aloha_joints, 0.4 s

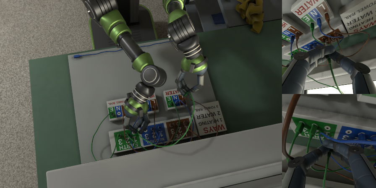R joints -23 38 58 120 78 118, 785 -72 90, 61 -8 -79, -15 96 -22, 0, tips 0 -7 144, 12 -3 142, -12 12 147. L joints -12 16 107 145 70 74, 689 140 166, 58 -19 -79, 55 81 21, 0, tips 0 8 144, 12 3 142, -12 -11 146. Torso joints 547. Base. Camera 899 -114 992, -27 9 -96, 20 98 4
[-0.216, 0.273, 1.864, 2.532, 1.223, 1.291, 0.00, 0.000, 0.008, 0.144, 0.012, 0.003, 0.142, -0.012, -0.011, 0.146, -0.401, 0.655, 1.019, 2.088, 1.362, 2.054, 0.00, 0.000, -0.007, 0.144, 0.012, -0.003, 0.142, -0.012, 0.012, 0.147, 0.547, 0.000, 0.000, 0.000]

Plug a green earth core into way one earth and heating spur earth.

[-0.216, 0.271, 1.861, 2.531, 1.219, 1.294, 0.00, 0.000, -0.004, 0.139, 0.012, 0.006, 0.140, -0.012, 0.011, 0.135, -0.385, 0.613, 1.074, 2.095, 1.354, 2.033, 0.00, 0.000, 0.008, 0.136, 0.012, -0.007, 0.140, -0.012, -0.004, 0.140, 0.547, 0.000, 0.000, 0.000]
